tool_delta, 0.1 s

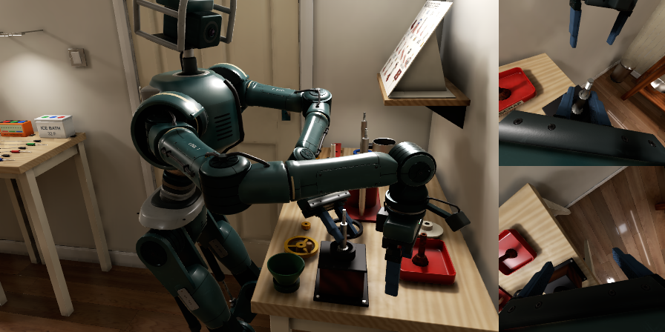R 248 470 600, 0 100 0, -52 1 -85, 110. L 184 488 751, 38 53 -76, -89 0 -45, 28. Base. Camera 633, -2 38 92, 100 6 0

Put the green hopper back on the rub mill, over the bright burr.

R500500492 L501500492500500500500 B500500500
